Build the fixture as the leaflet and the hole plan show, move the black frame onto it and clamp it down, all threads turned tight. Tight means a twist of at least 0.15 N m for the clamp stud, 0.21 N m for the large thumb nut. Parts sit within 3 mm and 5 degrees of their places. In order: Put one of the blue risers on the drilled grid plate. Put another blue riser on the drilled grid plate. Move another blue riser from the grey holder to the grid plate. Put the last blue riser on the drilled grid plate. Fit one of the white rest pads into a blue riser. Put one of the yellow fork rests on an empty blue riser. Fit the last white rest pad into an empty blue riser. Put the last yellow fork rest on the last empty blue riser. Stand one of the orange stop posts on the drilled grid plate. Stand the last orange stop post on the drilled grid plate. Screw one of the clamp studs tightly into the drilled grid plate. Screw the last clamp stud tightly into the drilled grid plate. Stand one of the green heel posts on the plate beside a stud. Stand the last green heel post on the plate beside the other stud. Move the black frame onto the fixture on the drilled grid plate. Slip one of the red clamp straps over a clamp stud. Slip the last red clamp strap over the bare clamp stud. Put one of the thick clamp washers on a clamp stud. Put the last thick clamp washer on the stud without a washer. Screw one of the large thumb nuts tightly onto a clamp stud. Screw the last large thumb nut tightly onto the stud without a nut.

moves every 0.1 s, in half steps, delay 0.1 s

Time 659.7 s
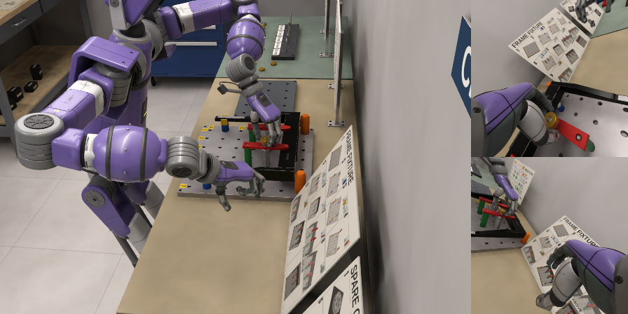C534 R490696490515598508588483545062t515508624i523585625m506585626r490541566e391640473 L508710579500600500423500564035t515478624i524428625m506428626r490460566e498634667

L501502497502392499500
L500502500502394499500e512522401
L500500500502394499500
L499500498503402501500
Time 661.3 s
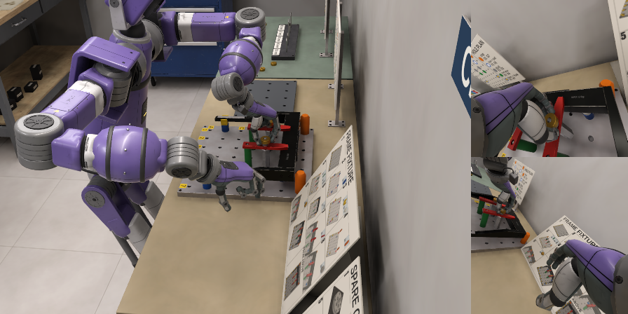C534 R490696490515598508588483545062t515508624i523585625m506585626r490541566e391640473 L508710579500600500411500455026t515474624i524433625m506433625r490460566e502644638

L500500500500552500500t500494499i499502500m500503499
L500502500500586500500t501482495i498506498m500509497r500500498e501474570
L499500503500604500500t502474492i498510497m500513495r500500497
L499500503500606500500t502473490i498512496m499513494e490476598
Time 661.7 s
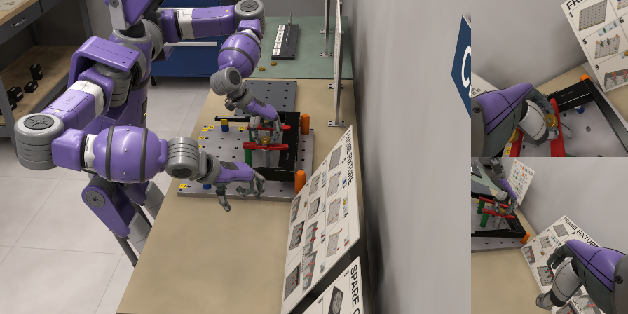C534 R490696490515598508588483545062t515508624i523585625m506585626r490541566e391640473 L508710578500600500400500500023t516473624i523435625m506434625r490460565e502640646

L499500503498606501500t501471489i498513496m499515494r500500497
L501498502498608501500t501470488i498514495r500500497e478476584
L502500503500606500500t500471488m500515494
L499500503501600502500r500500497e483446527
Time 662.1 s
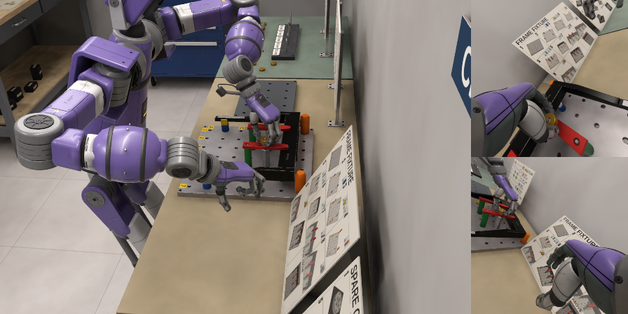C534 R490696490515598508588483545062t515508624i523585625m506585626r490541566e391640473 L508710579500600501431499572022t517471624i523435625m505434625r490460561e498635665

L501500502499578503500e489434493
L503498501497556502500
L504498502498546501500m500516493r500499498
L504498500499542498500e503512501
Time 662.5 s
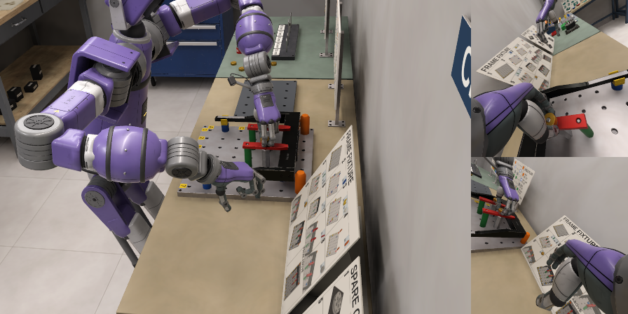C534 R490696490515598508588483545062t515508624i523585625m506585626r490541566e391640473 L508710579500600500477500597021t517471624i523435625m505434625r490460559e496624666

L503498498499542498500t499472489r500499498e508564525
L503498498500554500500e511604533
L504498500501570502500e511616514
L504498500501580502500m500515494r500498499
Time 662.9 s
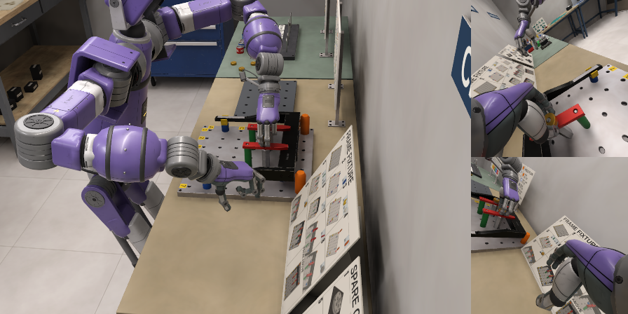C534 R490696490515599508588483545062t515508624i523585625m506585626r490541566e391640473 L508711579501600501516499599022t517471624i523435625m506434625r490459556e497635669

L504498500500592500500
L503498498500602500500t497471489
L503498498500606500500e515520406
L502498499501606502500
